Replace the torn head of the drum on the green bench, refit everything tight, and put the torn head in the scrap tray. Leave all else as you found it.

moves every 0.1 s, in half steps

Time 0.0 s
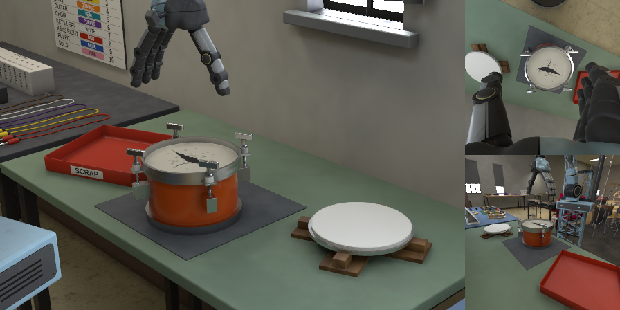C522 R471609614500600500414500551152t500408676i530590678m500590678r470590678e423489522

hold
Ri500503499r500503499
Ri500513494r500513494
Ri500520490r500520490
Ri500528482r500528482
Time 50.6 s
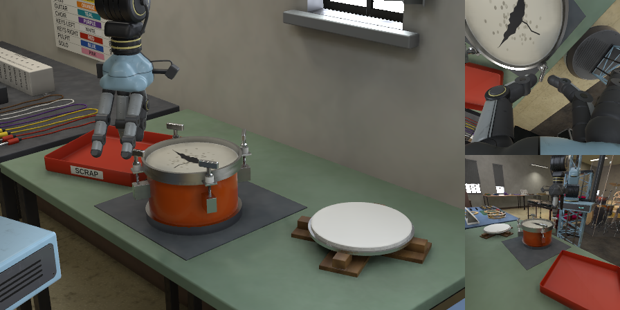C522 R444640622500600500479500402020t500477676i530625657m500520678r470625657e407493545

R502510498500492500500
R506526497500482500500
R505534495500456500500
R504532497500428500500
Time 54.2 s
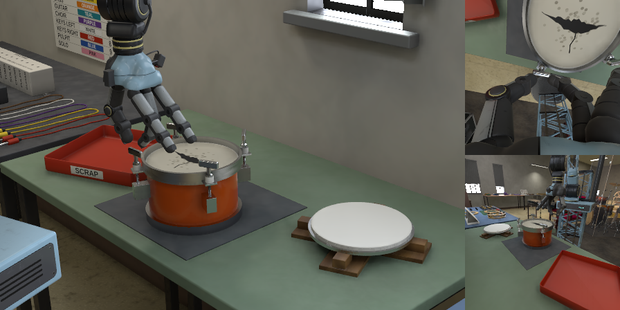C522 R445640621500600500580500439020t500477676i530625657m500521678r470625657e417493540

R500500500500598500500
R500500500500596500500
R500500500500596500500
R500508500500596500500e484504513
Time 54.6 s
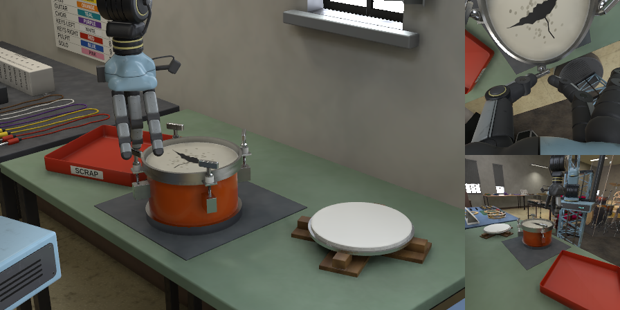C522 R445640621499600500516500401020t500477676i530625657m500521678r470625657e412493542

R500524500500598500500e488508521
R500534500500564500500e496510525
R500532500500492498500e511510518
R502524500500428498500
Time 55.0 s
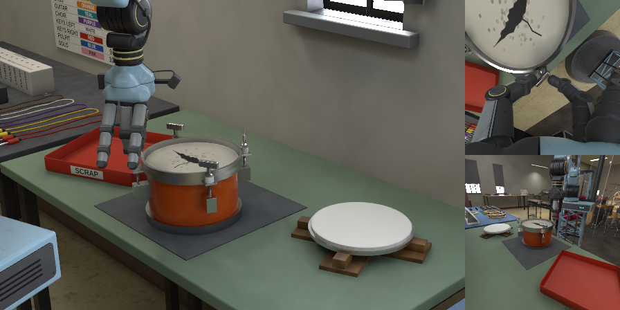C522 R445646621500600500493500400020t500477676i530625657m500521678r470625657e411494546

R502512498500402500500
R500502498500398500500
R500500500500400500500
R500500500500400500500
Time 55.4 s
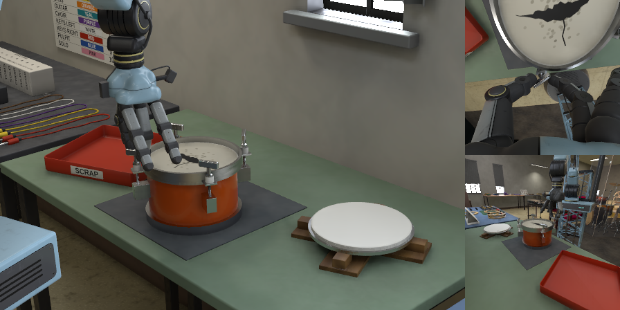C522 R445647621500600500559500419021t500477676i530625657m500521678r470625657e417495545

R500500500500402500500
R500500498500402500500
R500500498500400500500e534504486
R500500498500398500500t500501500
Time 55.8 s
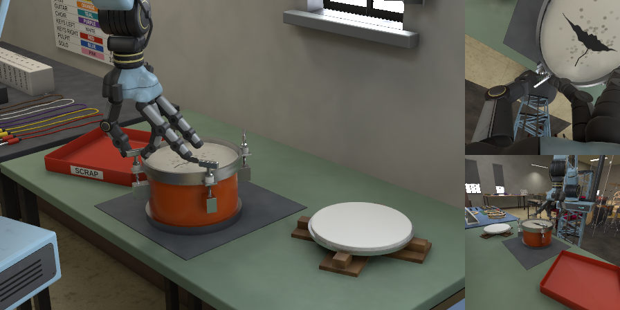C522 R445647621500600500597500475021t500476676i530625657m500521678r470625657e422495543

R499500496500396500500
R499500496498396500500t500502499
R502500498498396500500
R502500500500398500500e540508486
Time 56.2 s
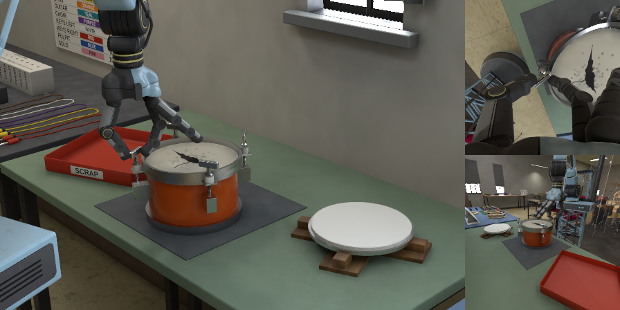C522 R445647621500600500589500546021t500477676i530625657m500521678r470625657e428496540

R502500500500398500500
R502500498500396500500
R502500498500396500500t500502499
R502500498500396500500
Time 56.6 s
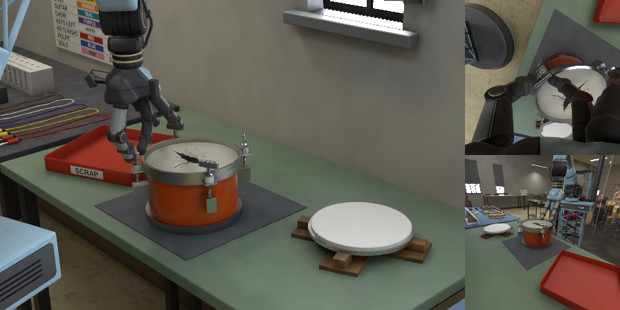C522 R445647621500600500545500589020t500477676i530625657m500521678r470625657e435498537

R504500499498398500500t500502500e546514485
R502494500498440500500
R502480500500518502500
R500468500500582500500
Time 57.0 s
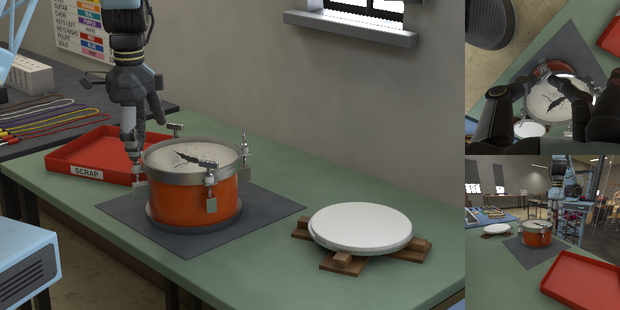C522 R445645621500600500517500598019t500478676i530625657m500521678r470625657e440499535

R498464500500606500500
R500472502500608500500t500499500
R500484500500606500500
R500494500500602500500e471492507
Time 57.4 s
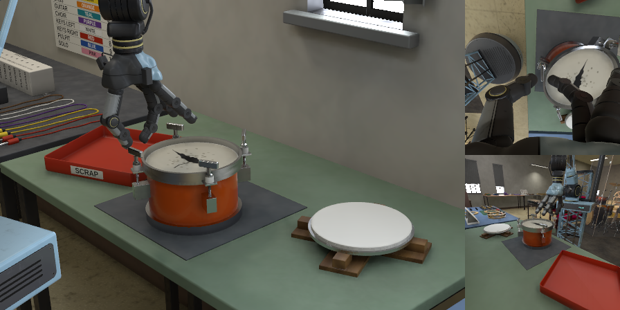C522 R445640621500600500580500561019t500478676i530625657m500521678r470625657e429495535

R500500500500600500500
R502500500500598500500
R500500500500598500500
R498500500500598500500
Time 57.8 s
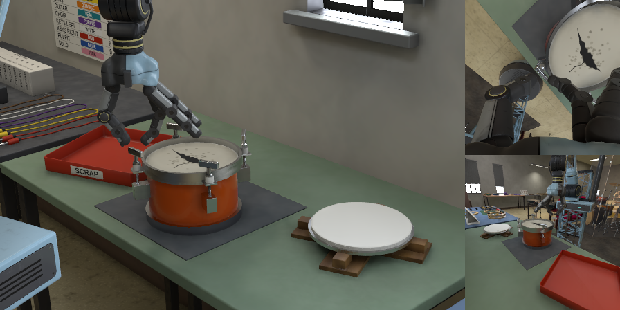C522 R445640621500600500600500496020t500477676i530625657m500521678r470625657e424494537

R500500500500598500500
R500500500500596500500
R500500500500596500500e481498508
R500500500500598498500
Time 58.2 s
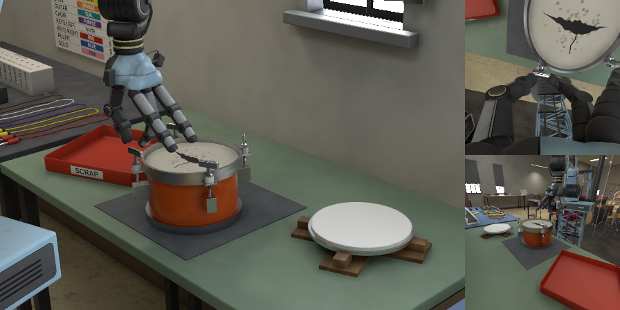C522 R445640621499600500581501441020t500477676i530625657m500521678r470625657e419493539

R500500498500598498500
R498500500500598500500
R500500500500596500500
R502504500500588500500
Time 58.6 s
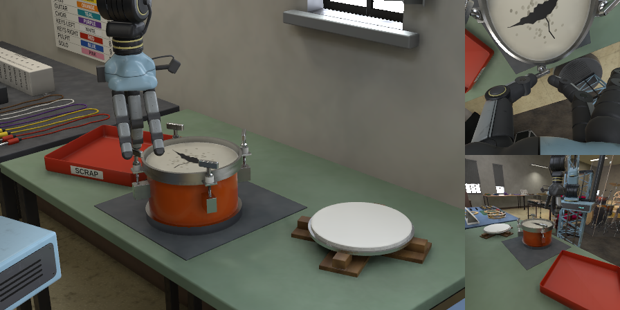C522 R445640621500600500518500402020t500477676i530625657m500521678r470625657e414493541

R500514500500574500500
R500520500500564500500
R502522500500558500500
R500514500500538500500
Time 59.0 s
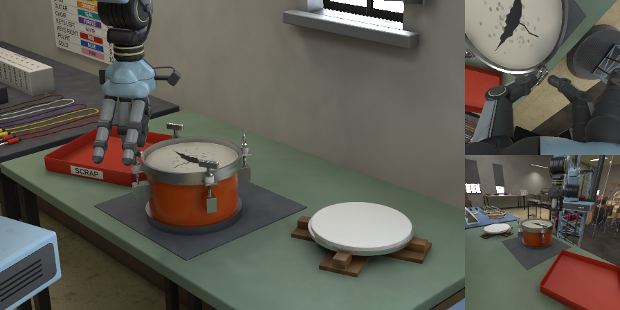C522 R445644621500600500473500404020t500477676i530625657m500521678r470625657e412494545

R498506500500516500500
hold
R500500500
hold
R500506500500482500500
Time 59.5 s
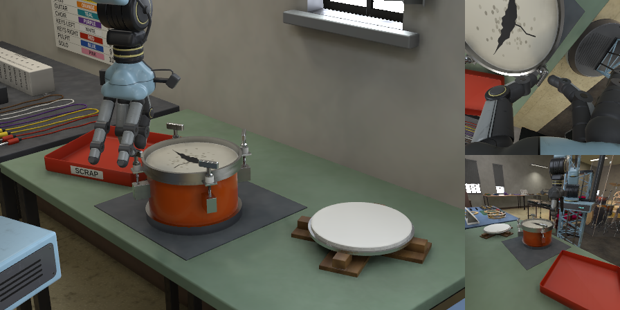C522 R445644621500600500471500404020t500477676i530625657m500521678r470625657e411494545

R500514500500446500500
R502518500500414500500
R502512500500402500500
R500504498500400500500
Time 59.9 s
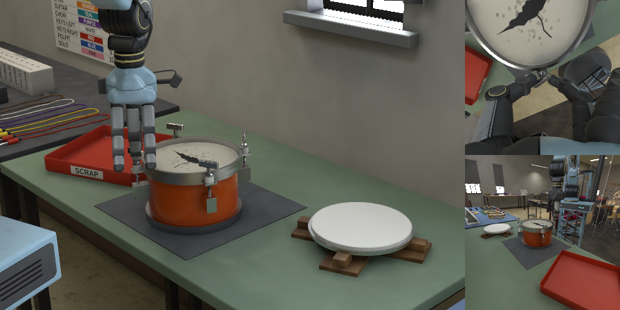C522 R445647621500600500519500402020t500477676i530625657m500521678r470625657e415495546

R500500498500400500500
R500500500500400500500e532502486
R500500498500402500500
R500500498500402500500
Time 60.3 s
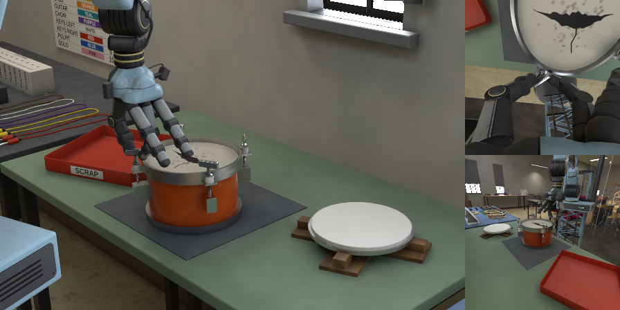C522 R445647621500600500572500430021t500477676i530625657m500521678r470625657e421495543

R500500498500400500500
R500500498500398500500
R500502498500396500500e536504485
R500502498500396500500t500502500
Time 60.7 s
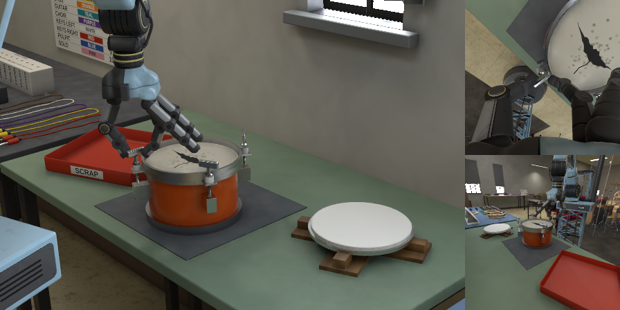C522 R445647621500600500600500502021t500476676i530625657m500521678r470625657e427496541

R502500498500398500500
R502500498500398500500
R502500498500396500500
R502500498498396500500e544512484
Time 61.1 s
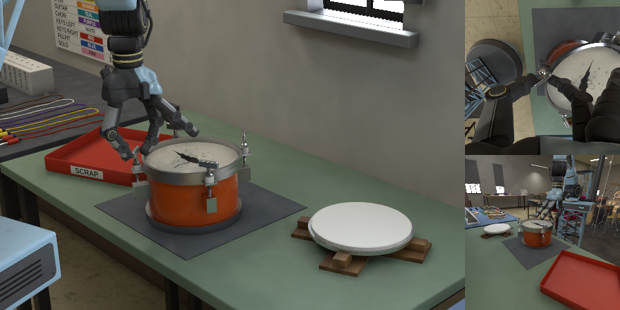C522 R445647621500600500574499568020t500477676i530625657m500521678r470625657e433497538

R504500497498396500500
R504500499498396500500
R502500500500396500500
R500494500500442500500t500501499
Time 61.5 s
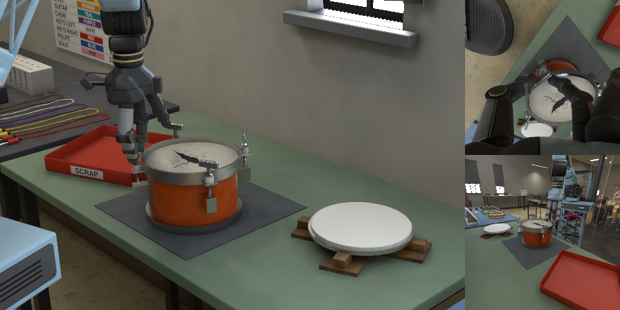C522 R445647621500600500510500599020t500477676i530625657m500521678r470625657e441500535

R502480500500522502500
R500468500500586502500e460478495
R498464500500608500500e450476495
R500472500500608500500
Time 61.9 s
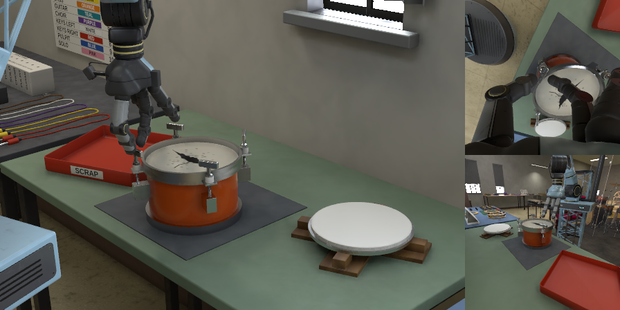C522 R445643621500600500537500593019t500478675i530625657m500521678r470625657e436496534

R500486500500606500500t500499501
R500494500500602500500
R500500500500600500500
R500500500500598500500
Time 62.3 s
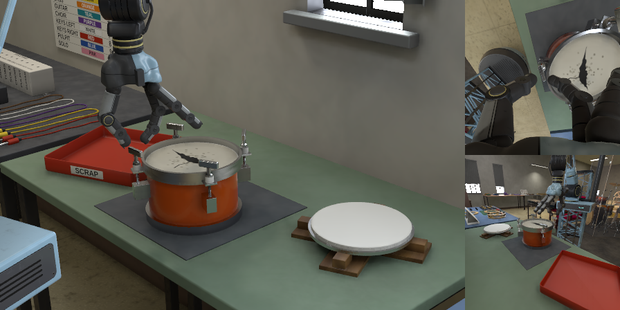C522 R445640621500600500590500545020t500477676i530625657m500521678r470625657e428494535

R500500500500598500500
R500500500500598500500e477496508
R500500500500598500500
R500500500500596500500
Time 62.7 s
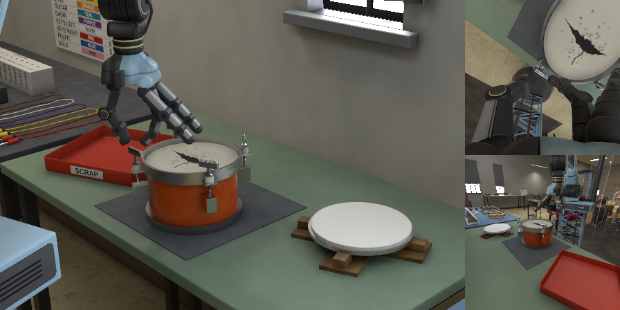C522 R445640621499600500595501469020t500477676i530625657m500521678r470625657e423493537

R498500500500596500500
R498500500500598500500
R500500500500598500500
R500498500500596498500e481498508
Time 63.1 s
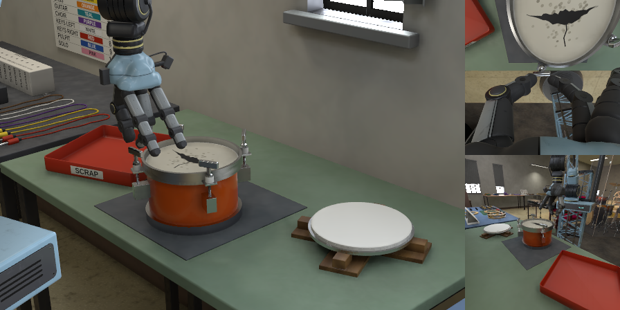C522 R445640621499600500555501416020t500477676i530625657m500521678r470625657e417493540

R500498500500596498500
R502504500500580500500
R500508500500556500500
R500512500500538500500
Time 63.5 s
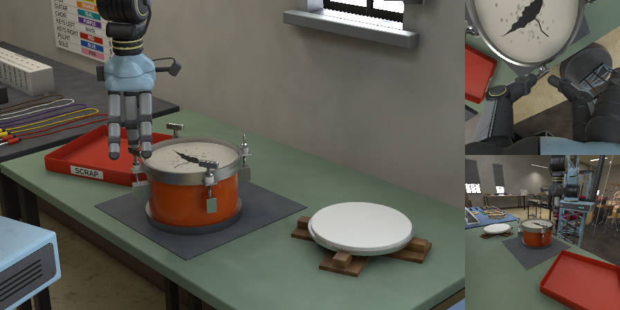C522 R445641621500600500502500400020t500477676i530625657m500521678r470625657e415493541

R500512500500534500500
R500514500500534500500
R500514500500534500500
R500514500e485506517
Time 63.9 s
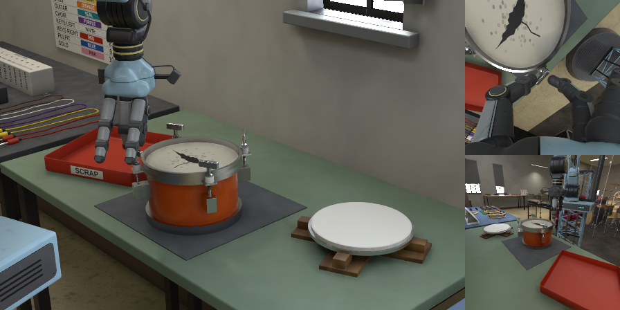C522 R445643621500600500481500402020t500477676i530625657m500521678r470625657e413494544

R500518498500476500500
R498522500500430500500
R502516500500404500500
R502506500500400500500
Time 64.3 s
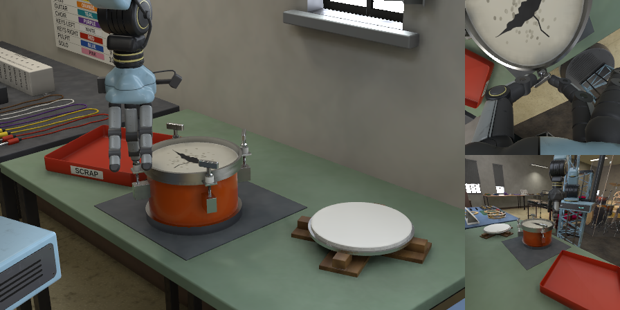C522 R445647621500600500505500400020t500477676i530625657m500521678r470625657e415495546

R500500498500400500500
R500500498500400500500t500500499
R500500498500400500500t500501499
R500500498500402500500e532502486
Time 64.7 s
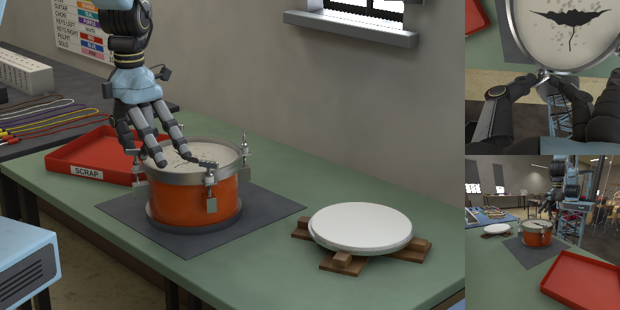C522 R445647621500600500574500433021t500476676i530625657m500521678r470625657e420495544

R500500498500400500500
R500500498500398500500
R500500498500398500500
R500500498500398500500t500502499
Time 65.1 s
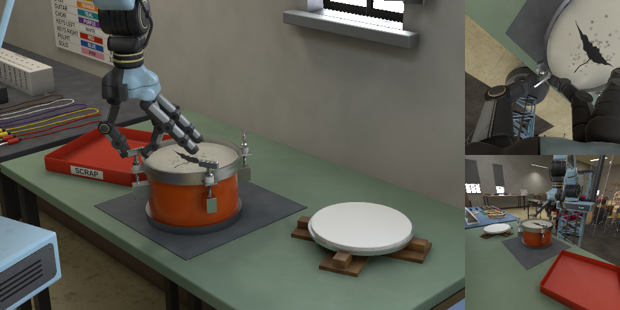C522 R445647621500600500600500497021t500476676i530625657m500521678r470625657e426496541

R502500498498396500500e540506485
R502500498498396500500
R502500498500396500500t500502500
R502500498500396500500
